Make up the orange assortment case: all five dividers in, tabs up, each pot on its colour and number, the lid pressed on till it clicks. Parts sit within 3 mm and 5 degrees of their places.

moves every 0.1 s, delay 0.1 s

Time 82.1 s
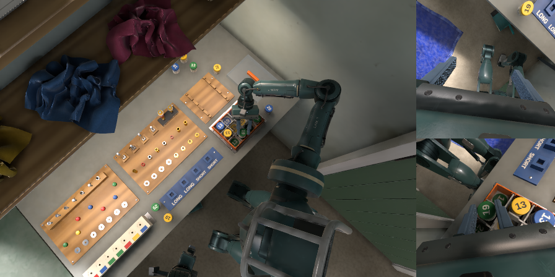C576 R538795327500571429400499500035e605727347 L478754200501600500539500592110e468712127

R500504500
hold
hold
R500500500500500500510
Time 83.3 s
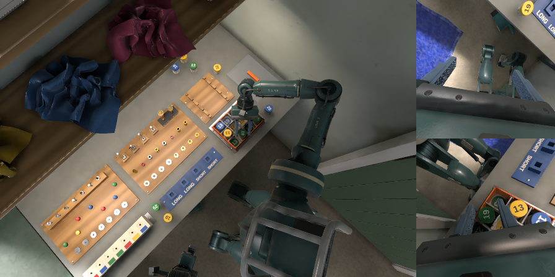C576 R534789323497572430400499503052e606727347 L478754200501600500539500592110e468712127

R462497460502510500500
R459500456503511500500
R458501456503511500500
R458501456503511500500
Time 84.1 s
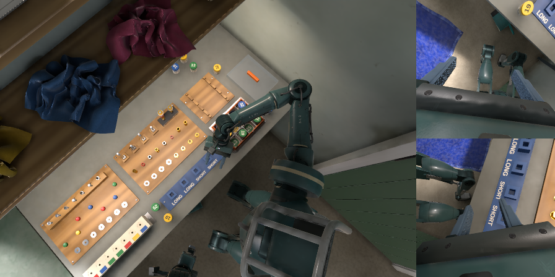C576 R499789287478577440406499533052e579740353 L478754200501600500539500592110e468712127

R459502456503512499500
R459502457503511499500
R459502458502511499500
R458502456502511499500
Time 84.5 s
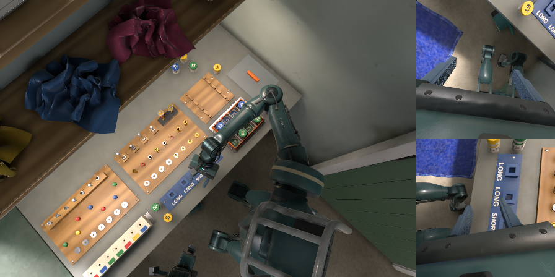C576 R482789268471580447412499548052e553747349 L478754200501600500539500592110e468712127

R459502457503512499500
R459502457503512498500
R459502457503512498500
R461501460502511499500
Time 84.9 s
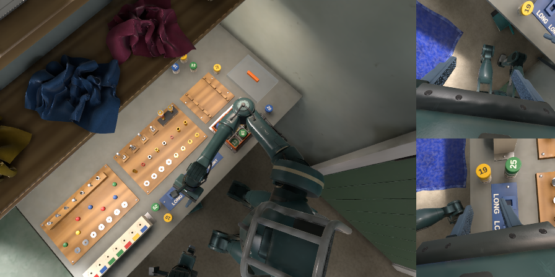C576 R465790249465582456421499561052e528751335 L478754200501600500539500592110e468712127

R466501465502509499500e460498463
R474502473502507499500
R482502482502505499500
R490501491501503500500
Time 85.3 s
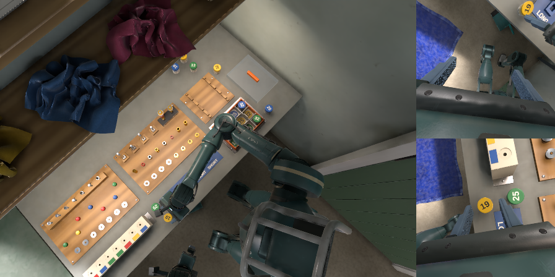C576 R454790237461584462428498569052e515750322 L478754200501600500539500592110e468712127

hold
hold
hold
hold
R503512500499500500492
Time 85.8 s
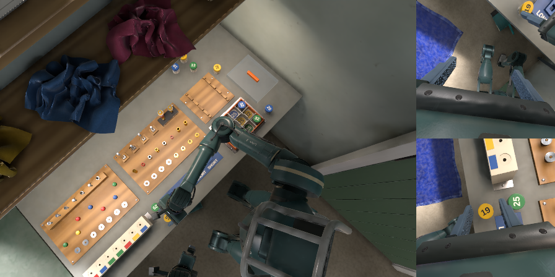C576 R453790236461584462429498570052e514750321 L478754200501600500539500592110e468712127

R505522499
R504520499
R501510500500500500486
R500504500
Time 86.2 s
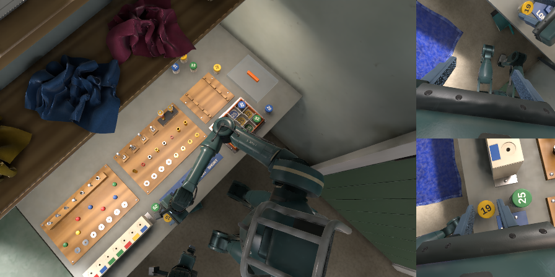C576 R454797236461584461429499570039e516754321 L478754200501600500539500592110e468712127

hold
R500502500
R500500500500500499493
R500494500500500499504
R500484500
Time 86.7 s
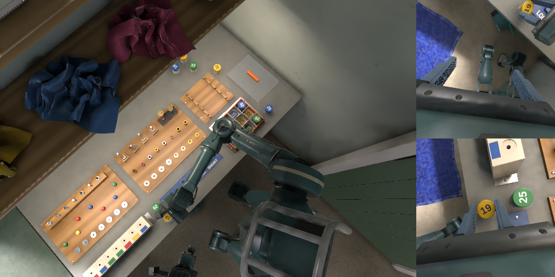C576 R454796236461584462429499570035e515754321 L478754200501600500539500592110e468712127

R500469500
R502461503
R512468515500497500500
R523482530500493500500
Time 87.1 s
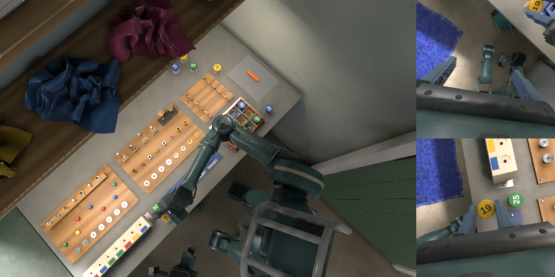C576 R456783238462584461428499569035e515747324 L478754200501600500539500592110e468712127

R531494542500490500500
R534499546500489500500
R536501547500489500500e550495538
R537502548500489500500
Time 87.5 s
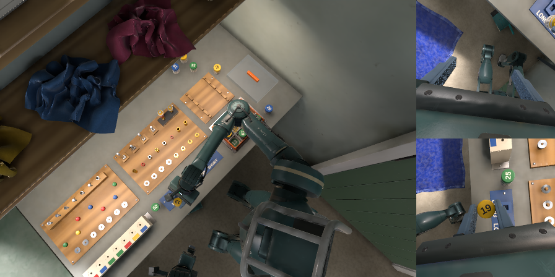C576 R470781257468584456418499558035e534746340 L478754200501600500539500592110e468712127

R537502548500489500500
R536502548500489499500
R536502548500489499500
R537501549500489500500
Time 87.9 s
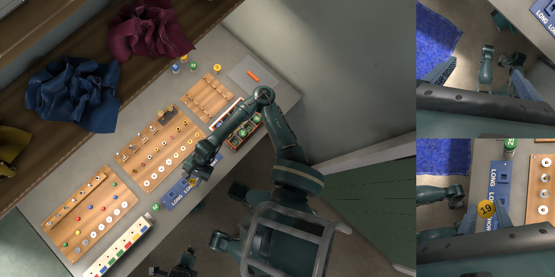C576 R485782277475584451410499544035e558743351 L478754200501600500539500592110e468712127

R537501549500489500500
R537502548500489499500
R536502549500489499500
R536501549500489500500
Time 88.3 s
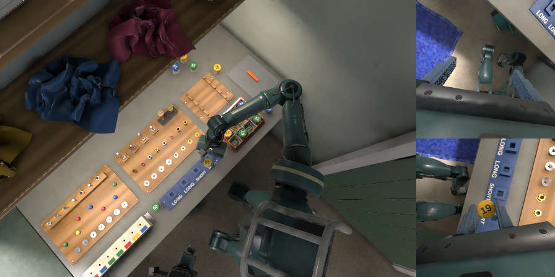C576 R501783298483584448404499529035e581738353 L478754200501600500539500592110e468712127

R537501549501489500500
R537501549501489500500
R536501549500489499500
R536501548500489499500
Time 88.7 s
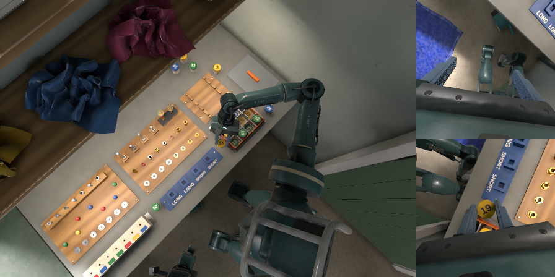C576 R516783318492584446401499514035e596732350 L478754200501600500539500592110e468712127

R533502544500490500500
R528501537500491500500
R519501526500494499500
R511501516501496499500
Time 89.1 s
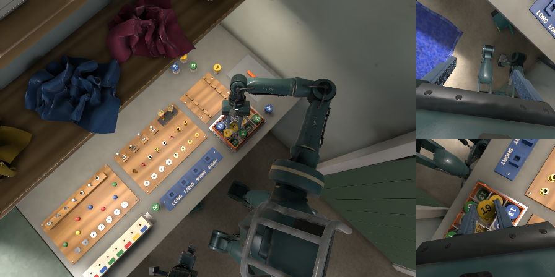C576 R528783334499584445400500502035e602729348 L478754200501600500539500592110e468712127

R505501507501498500500
R502500502
hold
hold
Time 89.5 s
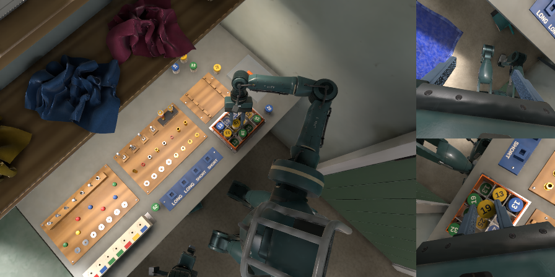C576 R529784336500584446400499500035e603728348 L478754200501600500539500592110e468712127

R499508501
R499516501
R500524500
R500527500
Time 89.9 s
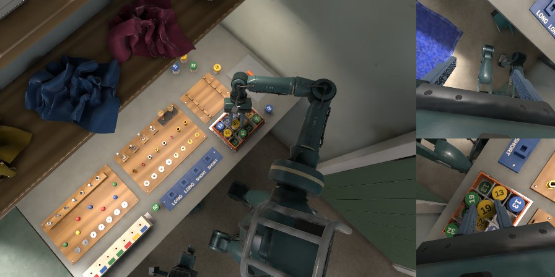C576 R529790336500584446400500500035e602729349 L478754200501600500539500592110e468712127

R500523500
R500515500
R500507500
hold
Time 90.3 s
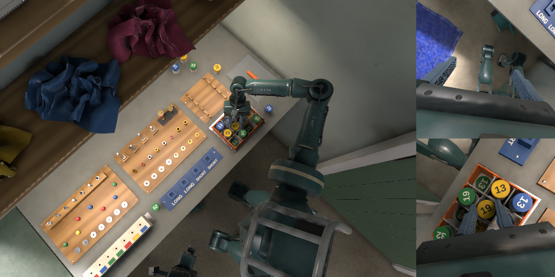C576 R529797336500584446400500500035e601730349 L478754200501600500539500592110e468712127

hold
R500500500500500500510
R500500500500500500509
hold
hold
